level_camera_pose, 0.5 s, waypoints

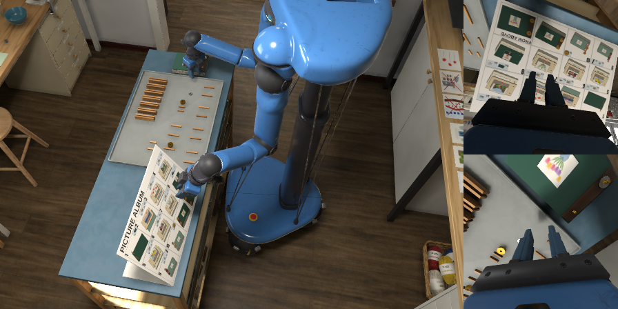R -169 1437 1384, -4 100 7, 72 -2 70, 32. L -174 1300 678, -50 87 3, -7 0 -100, 22. Base. Camera 1510, 0 84 54, 100 -1 0
R458859596496600507572498570032 L457825420450587503493500400022 B500500500

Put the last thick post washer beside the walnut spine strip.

R453865578500600500564500577032 L457825420451587503493500400022
